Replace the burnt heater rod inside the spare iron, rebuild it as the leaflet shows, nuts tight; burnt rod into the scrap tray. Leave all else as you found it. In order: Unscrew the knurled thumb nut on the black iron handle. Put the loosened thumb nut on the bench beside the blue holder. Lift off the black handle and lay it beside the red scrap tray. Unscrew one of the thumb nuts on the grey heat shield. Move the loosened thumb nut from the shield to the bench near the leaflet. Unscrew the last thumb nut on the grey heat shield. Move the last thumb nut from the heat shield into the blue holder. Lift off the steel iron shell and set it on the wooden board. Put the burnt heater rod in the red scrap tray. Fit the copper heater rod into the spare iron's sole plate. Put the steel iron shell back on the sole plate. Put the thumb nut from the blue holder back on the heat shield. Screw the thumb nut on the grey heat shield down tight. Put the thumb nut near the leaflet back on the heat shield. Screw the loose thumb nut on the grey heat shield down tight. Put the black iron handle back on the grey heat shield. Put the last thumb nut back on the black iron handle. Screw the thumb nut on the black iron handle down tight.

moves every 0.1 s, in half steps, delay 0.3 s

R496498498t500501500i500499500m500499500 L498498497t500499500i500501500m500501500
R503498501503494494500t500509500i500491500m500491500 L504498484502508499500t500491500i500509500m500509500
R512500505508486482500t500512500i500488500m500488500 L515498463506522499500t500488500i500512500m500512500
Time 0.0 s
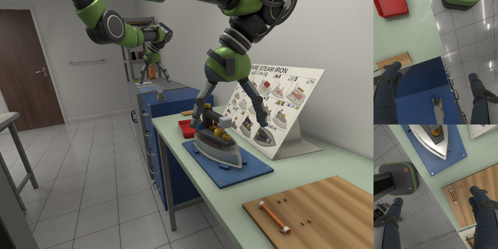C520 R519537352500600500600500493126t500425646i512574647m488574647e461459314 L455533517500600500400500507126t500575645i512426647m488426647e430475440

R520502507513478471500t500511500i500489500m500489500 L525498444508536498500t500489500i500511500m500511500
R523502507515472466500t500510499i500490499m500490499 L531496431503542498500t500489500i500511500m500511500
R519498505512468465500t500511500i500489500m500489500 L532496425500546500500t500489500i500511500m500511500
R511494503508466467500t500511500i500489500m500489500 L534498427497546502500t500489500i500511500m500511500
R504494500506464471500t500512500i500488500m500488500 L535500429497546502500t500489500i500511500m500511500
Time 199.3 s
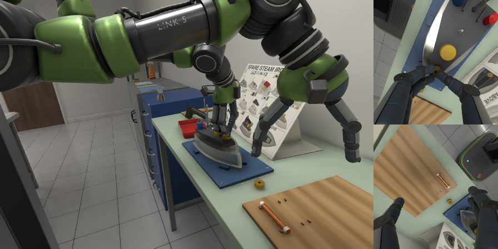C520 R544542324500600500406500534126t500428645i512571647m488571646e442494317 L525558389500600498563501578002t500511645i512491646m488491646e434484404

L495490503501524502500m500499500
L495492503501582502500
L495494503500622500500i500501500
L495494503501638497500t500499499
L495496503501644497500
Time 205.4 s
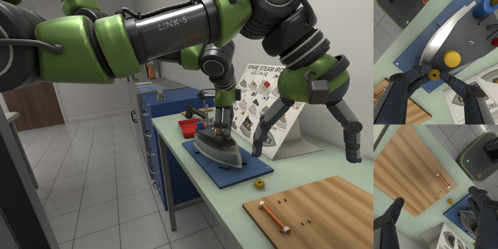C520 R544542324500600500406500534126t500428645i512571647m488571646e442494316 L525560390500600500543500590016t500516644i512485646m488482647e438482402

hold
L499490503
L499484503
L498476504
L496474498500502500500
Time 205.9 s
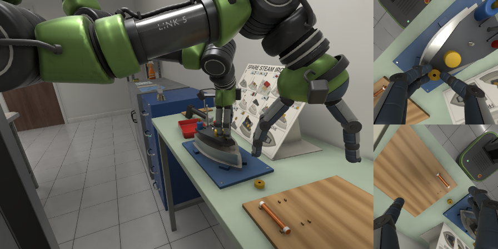C520 R544542324500600500406500534126t500428645i512571647m488571646e442494316 L525560390500600500542500591016t500516644i512485646m488482647e439482402

L492480475500514500500
L488488449500528500500t500494498i500505498m500508497
L486492429500540500500
L487494422500544500500
L487498422500546500500
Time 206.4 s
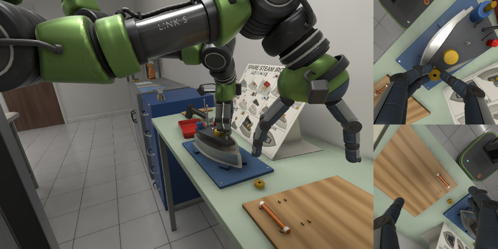C520 R544542324500600500406500534126t500428645i512571647m488571646e442494316 L525556389500600500543500590016t500517644i512485646m488483647e438482402

L487504426500546500500
L487514435500546500500
L489524446499546498500
L492540463497546499500
L493556476497546499500
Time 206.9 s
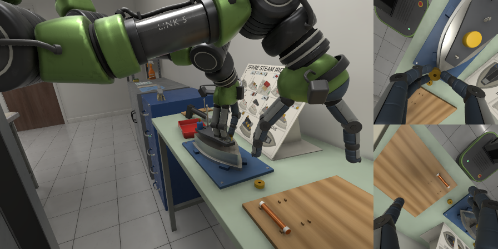C520 R544542324500600500406500534126t500428645i512571647m488571646e442494316 L523556374500600501568500573016t500517644i512485646m488483646e435483398

L495572491500544500500t500492498i500506498m500509497
L496578498499540498500t500491497i500507498m500510497
L498574501499528498500t500489496i500508497m500511496
L497564502499516498500
L497546502i500507497
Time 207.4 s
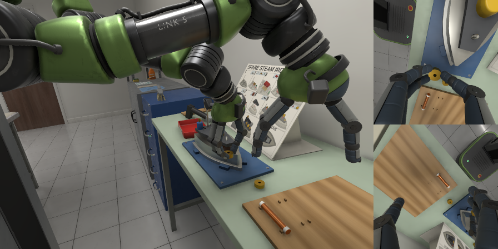C520 R544542324500600500406500534126t500428645i512571647m488571646e442494316 L522565366500600500588500547016t500518644i512485646m488483646e434483397

L497528499
L497518499
L497514502t500493498i500504498m500508497
L497508502
L497504502
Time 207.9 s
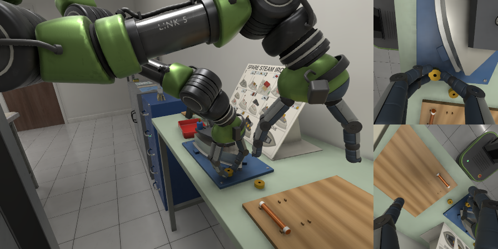C520 R544542324500600500406500534126t500428645i512571647m488571646e442494316 L522578366500600500594500535016t500517644i512486646m488483646e438480395

Lt500491497i500506498m500509497
Lt500490497i500507498m500510497
hold
Lm500511497
L498498501
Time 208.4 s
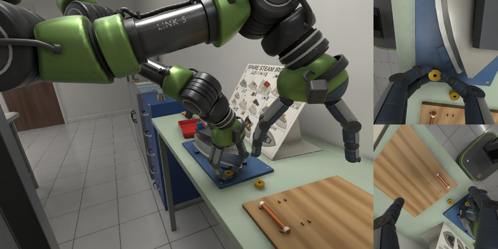C520 R544542324500600500406500534126t500428645i512571647m488571646e442494317 L522579366500600500594499535016t500517644i512485645m488483646e439479394

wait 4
L497498502
hold
hold
hold
Lt500491497i500506498m500509497
Lt500497499i500502499m500503499
